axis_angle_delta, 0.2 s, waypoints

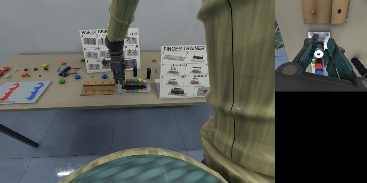R 657 -72 79, 0 1 -100, 85 -53 0, 24. Base. Head -17 46. Camera 127 -24 511, 66 -20 -72, -29 -96 0

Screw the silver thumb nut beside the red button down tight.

position: 0.7 -0.7 0.0; rotation: -0.01 0.00 -1.00 27.5; gripper: 2.1
base: 0.0 0.0 0.0
